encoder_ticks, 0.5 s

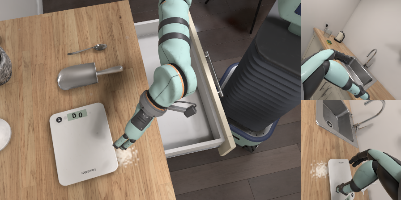R joints 99 55 -80 66 82 -78 60, 714 -302 1048, 8 -32 -95, 99 -6 10, 60, tips 13 3 105, 18 75 105, 4 76 105. L joints 55 33 0 109 62 -77 116, 620 148 1201, 43 -89 -15, -90 -44 2, 81, tips 13 10 103, 18 -89 104, 3 -89 105. Torso joints 220. Camera 837 -162 1694, -33 -21 -92, -54 84 0
3172,2679,1134,2801,2985,1164,2735,60,13,3,105,18,75,105,4,76,105,2674,2422,2053,3290,2755,1173,3363,81,13,10,103,18,-89,104,3,-89,105,220

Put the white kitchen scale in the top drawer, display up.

3183,2710,1120,2584,2736,1412,2916,60,13,3,105,18,75,105,4,76,105,2676,2422,2053,3290,2757,1173,3364,81,13,10,103,18,-89,104,3,-89,105,219
